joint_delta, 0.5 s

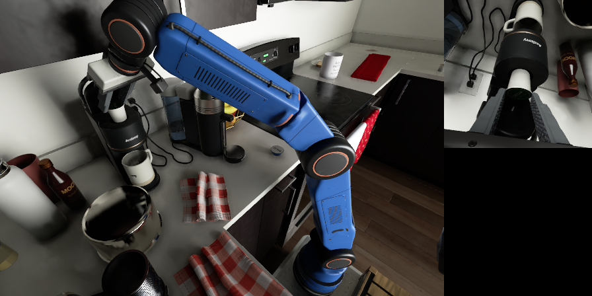R joints -48 15 43 -23 84 28, 846 401 329, 68 16 -71, -23 97 0, 48. Camera 266 524 574, 58 -51 -63, -68 -73 -4

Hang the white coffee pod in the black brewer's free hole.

R502477576498450520497
